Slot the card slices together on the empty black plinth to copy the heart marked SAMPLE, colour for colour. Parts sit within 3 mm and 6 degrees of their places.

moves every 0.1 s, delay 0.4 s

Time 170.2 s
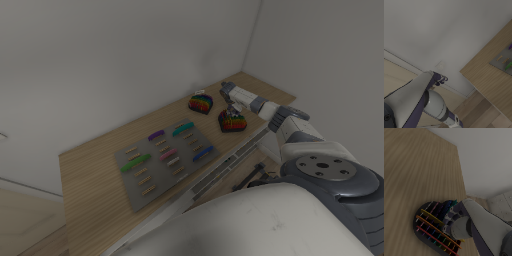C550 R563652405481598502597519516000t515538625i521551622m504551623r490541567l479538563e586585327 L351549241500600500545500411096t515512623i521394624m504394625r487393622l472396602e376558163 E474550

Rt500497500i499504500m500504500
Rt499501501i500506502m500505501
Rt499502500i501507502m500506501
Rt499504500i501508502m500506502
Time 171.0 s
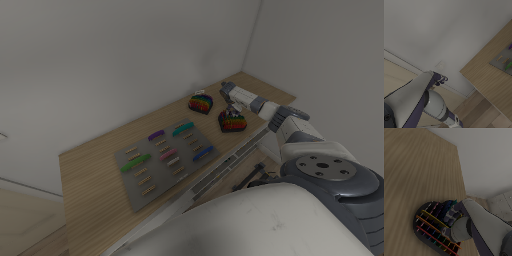C550 R563652405481598502597519516012t515535625i521562624m504560624r490541567l479538563e586585327 L351549241500600500545500411096t515512623i521394624m504394625r487393622l472396602e376558163 E474550

hold
R500493500
R498485499500499500500
R488482493501493500500
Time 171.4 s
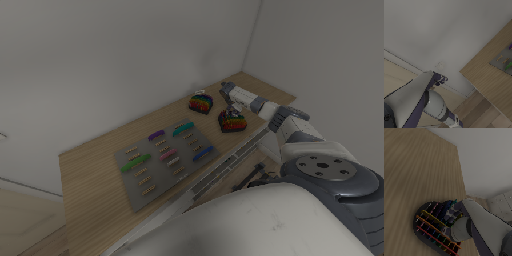C550 R563652405481598502597519516016t515535625i521566625m504566625r490541567l479538563e586585327 L351549241500600500545500411096t515512623i521394624m504394625r487393622l472396602e376558163 E474550

R475485485501487499500e511492497
R461492477501483498500
R450499471502480499500
R445503468502478499500
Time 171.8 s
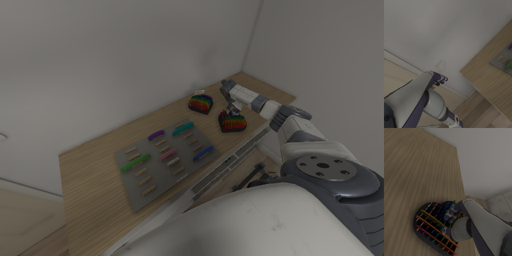C551 R560646403481598502596518523015t515535625i521566625m504566625r490541567l479538563e588584327 L351549241500600500545500411096t515512623i521394624m504394625r487393622l472396602e376558163 E474550

R445503468501477498500
R446503468501477498500
R444502468502477499500e486508504
R445502468502478499500e483507505
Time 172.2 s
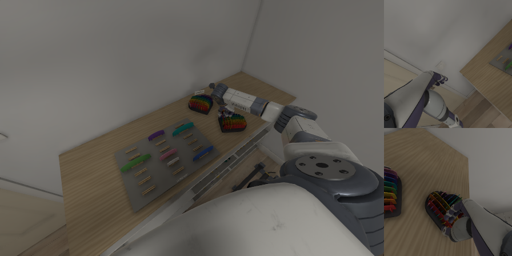C550 R541645392483599500587515548015t515535625i521566625m504566625r490541567l479538563e589584326 L351549241500600500545500411096t515512623i521394624m504394625r487393622l472396602e376558163 E474550

R444502468502477499500e479509506
R445503468501477499500e476510506
R445503468501477499500
R445502468502478498500
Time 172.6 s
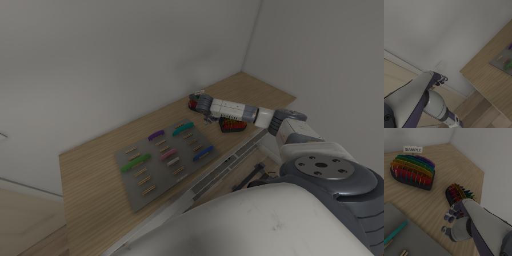C550 R514647376487599497563511577015t515535625i521566625m504566625r490541567l479538563e583588327 L351549241500600500545500411096t515512623i521394624m504394625r487393622l472396602e376558163 E474550

R445502468502478498500
R444502468502477499500e465507505
R445503468502477499500e464505504
R445503467502477499500e462506502
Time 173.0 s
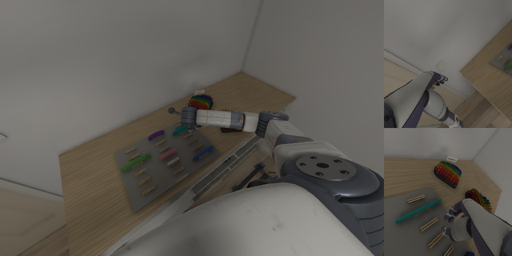C551 R494647364490599495537508593015t515535625i521566625m504566625r490541567l479538563e571593329 L351549241500600500545500411096t515512623i521394624m504394625r487393622l472396602e376558163 E474550

R446502468502478499500e461505501
R446502468502478499500e459503500
R445502468502478499500e458502497
R446503468502478499500e458501495
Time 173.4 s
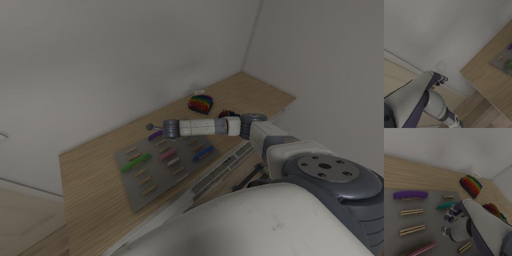C550 R469649350494600496503504600015t515535625i521566625m504566625r490541567l479538563e555596331 L351549241500600500545500411096t515512623i521394624m504394625r487393622l472396602e376558163 E474550

R446502468502477499500e457499493
R450502471502479499500e460498492
R456501474502482499500e465497492
R467501480501487499500e473497493
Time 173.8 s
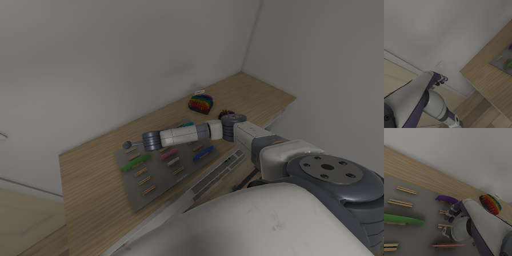C550 R446650336498600498470502595015t515535625i521566625m504566625r490541567l479538563e536597330 L351549241500600500545500411096t515512623i521394624m504394625r487393622l472396602e376558163 E474550

R478501486500492500500
R489500494500496501500
hold
hold
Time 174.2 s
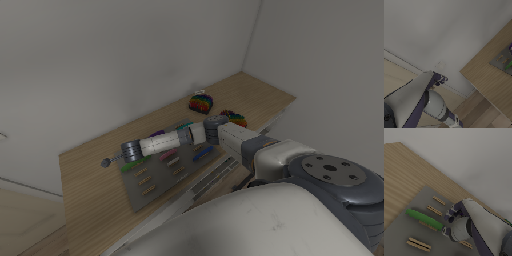C550 R426650324501600500445500583015t515535625i521566625m504566625r490541567l479538563e521596326 L351549241500600500545500411096t515512623i521394624m504394625r487393622l472396602e376558163 E474550

R501500500500500500500
R500501500
R500505500
R500509500
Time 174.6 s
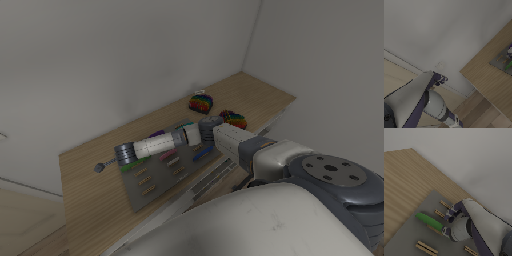C550 R424650323500600500443500582015t515535625i521566625m504566625r490541567l479538563e519596325 L351549241500600500545500411096t515512623i521394624m504394625r487393622l472396602e376558163 E474550

R500510501
R499509501
R499505500
hold
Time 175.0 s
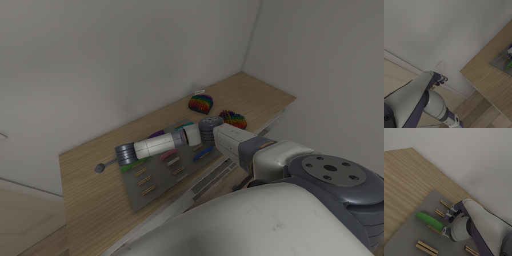C550 R424653323500600500443500582015t515535625i521566625m504566625r490541567l479538563e519597325 L351549241500600500545500411096t515512623i521394624m504394625r487393622l472396602e376558163 E474550

hold
Rt501508499i501494500m499496501
Ri500492498
Ri500492498m499496501
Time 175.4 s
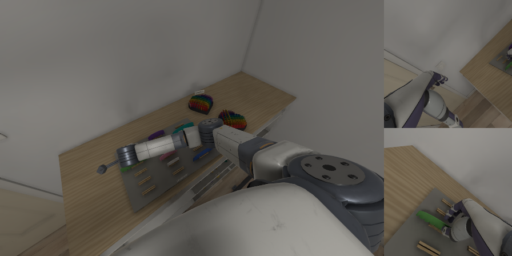C550 R424655323500600500443500582015t515536625i521566625m504566625r490541567l479538563e519598324 L351549241500600500545500411096t515512623i521394624m504394625r487393622l472396602e376558163 E474550

Ri499492497m500495499
Rt500503499i500493498m501494499
Rt499501499i500493498m501494499
Rt499500499i500493497m501494499
Rt498500499i499492497m500495499
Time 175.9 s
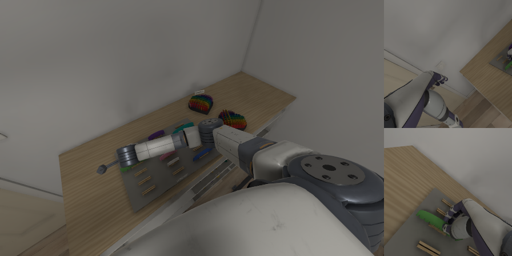C550 R424655323500600500443500582002t516542624i521557624m503562626r490541567l479538563e519598324 L351549241500600500545500411096t515512623i521394624m504394625r487393622l472396602e376558163 E474550

Rt499503498i499492496
Rt500508497i499492496m500498499
Rt501512496i499492496
hold
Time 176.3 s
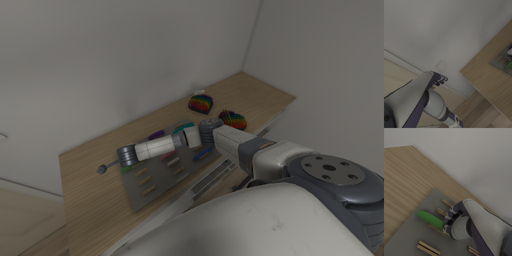C550 R424655323500600500443500582000t515539624i521553622m504554625r490541567l479538563e519598324 L351549241500600500545500411096t515512623i521394624m504394625r487393622l472396602e376558163 E474550

Rt501505499i500494498m500499499
Rt502508499i500494498m500498498
Rm500497498
Rt502510498i500493497m500496498
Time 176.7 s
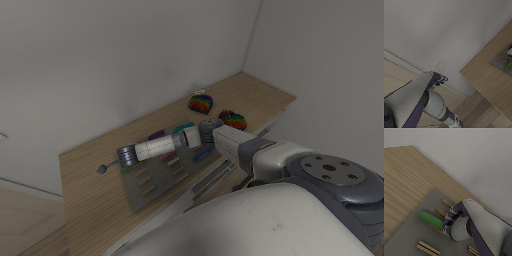C550 R424655323500600500443500582000t515540624i521552622m504553624r490541567l479538563e519598324 L351549241500600500545500411096t515512623i521394624m504394625r487393622l472396602e376558163 E474550

Rt502514495i499492496
Rt502517493m500495498
hold
hold
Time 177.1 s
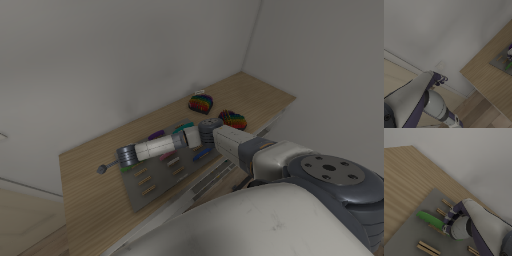C550 R424654323500600500443500582000t516539625i521552623m504553623r490541567l479538563e519598324 L351549241500600500545500411096t515512623i521394624m504394625r487393622l472396602e376558163 E474550

hold
Rt500504498i500492496m501499499
Rt501506497m501498499
Rt501508496
Rt501513495i499492496m501497500
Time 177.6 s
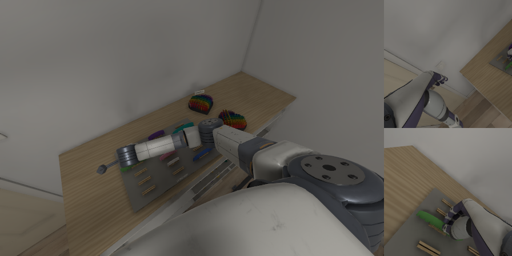C550 R424654323500600500443500582000t516541624i521552623m504553624r490541567l479538563e519598324 L351549241500600500545500411096t515512623i521394624m504394625r487393622l472396602e376558163 E474550

R500499500t501516494m500497500
R500492500t500514496
R502484501500501500500
R511477506499506500500
